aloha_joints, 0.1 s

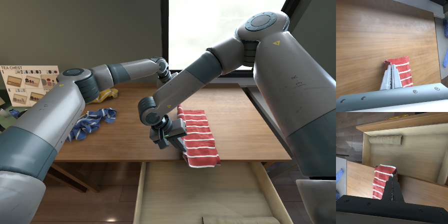R joints 107 2 -117 120 -77 85 109, 409 -64 933, 0 -46 -89, 0 89 -46, 3. L joints 87 12 -93 65 100 -59 -129, 758 -66 931, 12 -45 -89, 0 -89 45, 3. Torso joints 706. Base. Head 0 45. Camera 138 1 1434, 70 0 -71, 0 -100 0
[1.511, 0.215, -1.628, 1.143, 1.742, -1.036, -2.246, 0.02, 1.876, 0.039, -2.039, 2.089, -1.337, 1.476, 1.909, 0.02, 0.706, 0.000, 0.000, 0.000, 0.001, 0.787]

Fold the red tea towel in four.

[1.467, 0.261, -1.638, 1.120, 1.783, -1.035, -2.345, 0.01, 1.807, -0.049, -2.059, 1.999, -1.371, 1.459, 1.927, 0.05, 0.705, 0.000, 0.000, 0.000, 0.001, 0.784]
